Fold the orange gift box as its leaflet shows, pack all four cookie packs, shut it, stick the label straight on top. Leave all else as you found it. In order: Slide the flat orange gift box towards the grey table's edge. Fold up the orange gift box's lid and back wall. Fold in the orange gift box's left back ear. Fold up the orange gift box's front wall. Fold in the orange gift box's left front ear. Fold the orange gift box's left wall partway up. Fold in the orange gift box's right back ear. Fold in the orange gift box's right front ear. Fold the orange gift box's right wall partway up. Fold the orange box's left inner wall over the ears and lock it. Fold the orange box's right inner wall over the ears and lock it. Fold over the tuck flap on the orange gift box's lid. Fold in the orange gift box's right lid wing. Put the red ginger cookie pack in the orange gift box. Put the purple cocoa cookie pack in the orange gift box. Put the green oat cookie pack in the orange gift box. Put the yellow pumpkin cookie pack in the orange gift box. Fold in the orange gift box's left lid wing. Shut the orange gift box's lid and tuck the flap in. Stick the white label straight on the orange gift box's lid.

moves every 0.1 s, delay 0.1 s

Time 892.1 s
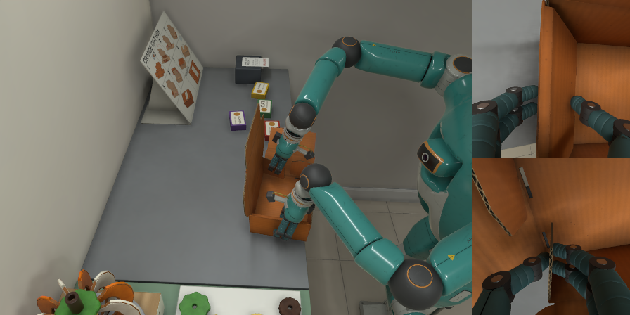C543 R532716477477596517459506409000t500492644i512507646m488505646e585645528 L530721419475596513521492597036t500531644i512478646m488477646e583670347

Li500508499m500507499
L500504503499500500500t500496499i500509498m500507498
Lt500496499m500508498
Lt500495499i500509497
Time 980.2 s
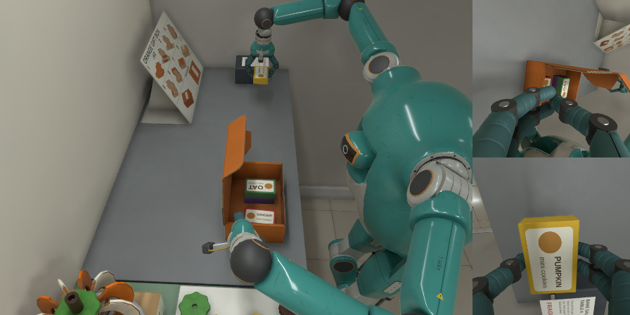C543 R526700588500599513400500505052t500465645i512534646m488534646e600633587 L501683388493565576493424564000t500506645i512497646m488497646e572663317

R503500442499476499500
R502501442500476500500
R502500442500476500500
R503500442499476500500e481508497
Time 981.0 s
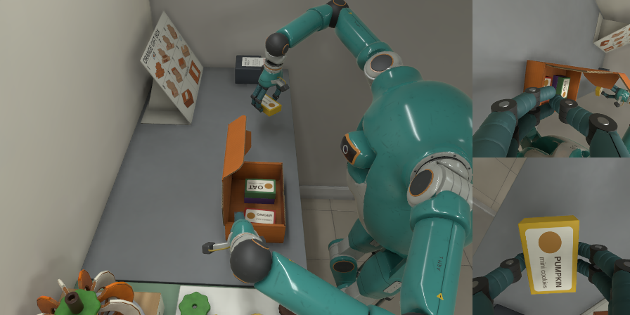C543 R528700538492599510423500436052t500465645i512534646m488534646e587638585 L501683388493565576493424565000t500506645i512497646m488497646e572663317

R503500443499476499500
R503500442500476500500
R502500442500476500500e454512472
R502500442500477500500
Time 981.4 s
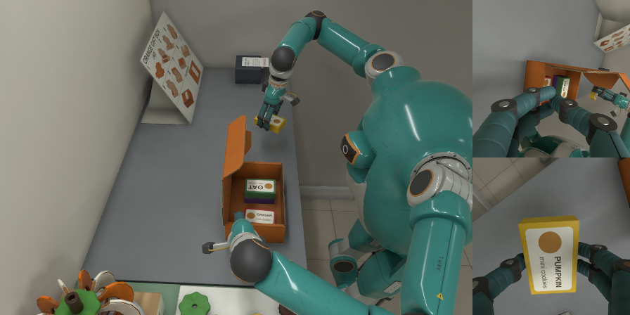C543 R529700512489599507451500413052t500465645i512534646m488534646e569645578 L501683388493565576494424565000t500506645i512497646m488497646e572663317

R502500443500478500500
R501500443499481500500
R500500442499484500500
R498500442500487500500
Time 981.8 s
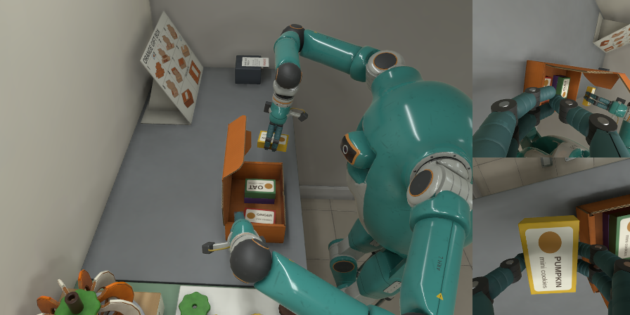C543 R529700487488599503480500402052t500465645i512534646m488534646e549650561 L501683388493565576494424565000t500506645i512497646m488497646e572663317

R497500442500490500500
R494500443499493500500
R491502445499496500500
R488503444
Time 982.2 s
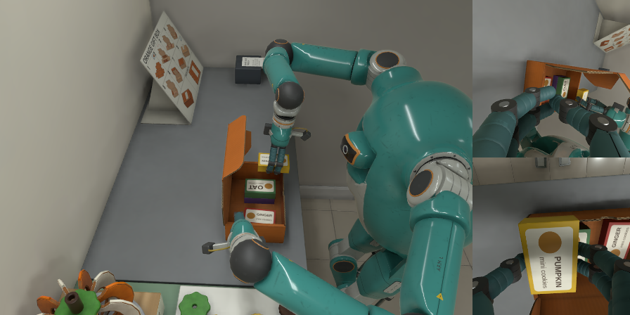C543 R527700462488599501493500400052t500465645i512534646m488534646e535652538 L501683388493565576493424565000t500506645i512497646m488497646e572663317

R486503445
R486505447
R486511451e497500452
R487525468
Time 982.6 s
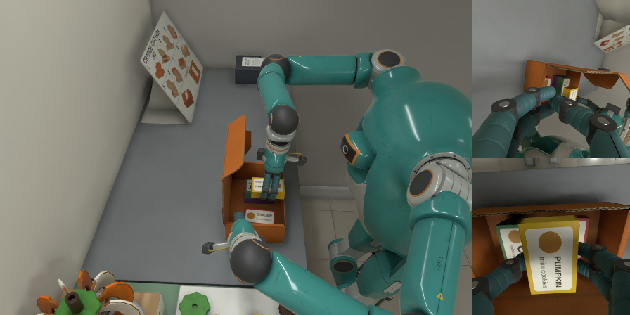C543 R520703439488599501494500400052t500465645i512534646m488534646e530653514 L501683388493565576493424565000t500506645i512497646m488497646e572663317

R489539487
R493537498
R497521501
R500509500
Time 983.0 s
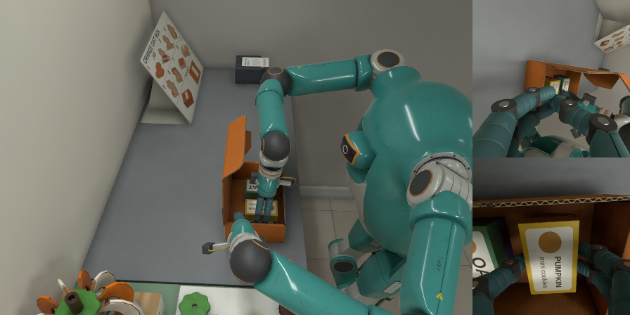C543 R516716433488599501494500400052t500465645i512534646m488534646e530659506 L501683388493565576493424564000t500506645i512497646m488497646e572663317

hold
hold
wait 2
Rt500507499i500494499m500495500
Rt500502500i500499500m500499500
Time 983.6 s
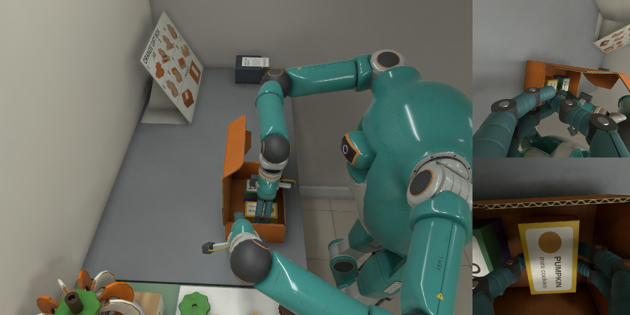C543 R516718433487599500494500400052t500465645i512534646m488534646e530660506 L501683388493565576494424564000t500506645i512497646m488497646e572663317

Rt500499500i500501500m500501500
Rt500498500i500502500m500502500
Rt500497500i500503500m500503500
Rt500495500i500505500m500505500
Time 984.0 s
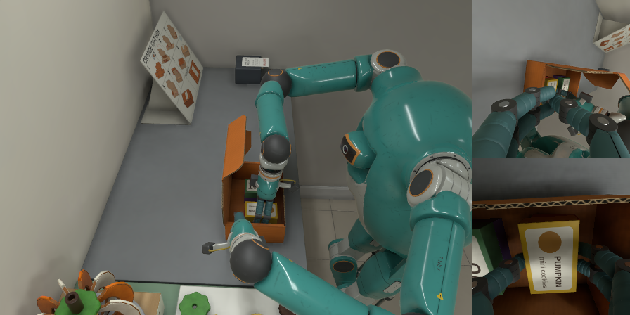C543 R517718433487599500494500400056t500463646i512536647m488536647e530660506 L501683388493565576493424564000t500506645i512497646m488497646e572663317

Rt500491500i500508500m500508500
Rt500493500m500506500
Ri500504500
Rt500499500
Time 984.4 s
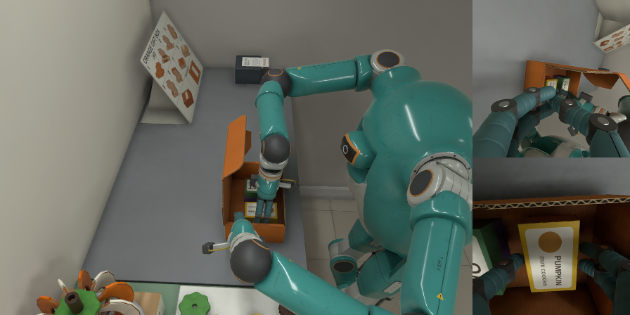C543 R517718433487599500494500400069t500456646i512542647m488542647e530660506 L501683388493565576494424564000t500506645i512497646m488497646e572663317

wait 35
R501502500
R503511500500500501500
R506520500499500503500 L498502500501498500500
R506520500 L489509502506489502500
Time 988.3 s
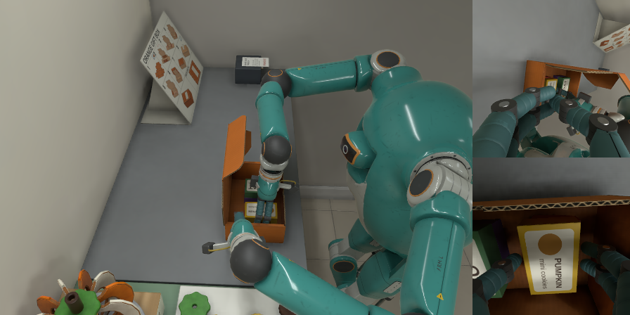C543 R517719433487599500494500400071t500455646i512544647m488543647e530661506 L501683388493565576494424564000t500506645i512497646m488497646e572663317

R503514500499500501500 L479515504510479503500
R501511500 L473517505512476503500
R501512500500500500500i500501500 L470515507511479503500
R501513500 L468510513506487502500
